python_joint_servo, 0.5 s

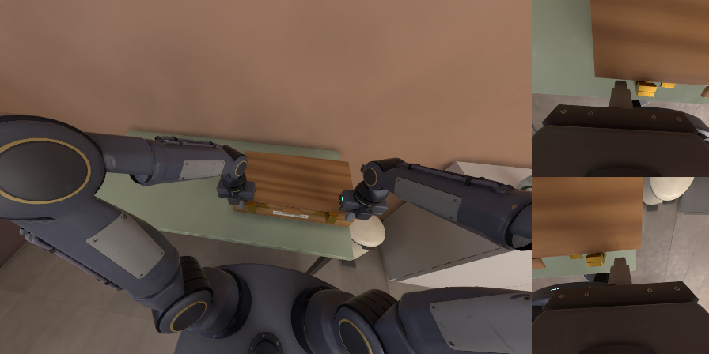R joints -27 6 -21 123 -22 56 20, 338 -218 117, 0 -1 -100, 0 -100 1, 0. L joints -39 15 -24 123 -17 50 28, 340 148 96, 0 0 -100, 0 -100 0, 0. Torso joints 424. Base. Camera 46 11 651, 61 9 -78, 15 -99 0
right.servo_j([-0.466, 0.108, -0.358, 2.140, -0.385, 0.972, 0.343])
right.gripper.move(0.000)
left.servo_j([-0.682, 0.261, -0.410, 2.150, -0.304, 0.870, 0.484])
left.gripper.move(0.000)
torso.move(0.424)
base.move(0.000, 0.000, 0.000)

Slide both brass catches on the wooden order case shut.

right.servo_j([-0.453, 0.137, -0.365, 2.162, -0.388, 0.919, 0.341])
